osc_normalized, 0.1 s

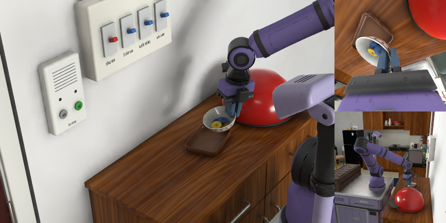R 592 -223 95, 10 6 -99, -44 -89 -10, 8. Camera -192 978 941, 56 -65 -51, -77 -63 -5

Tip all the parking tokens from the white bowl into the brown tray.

[-0.010, -0.089, 0.003, -0.087, 0.023, -0.029, 1.00]
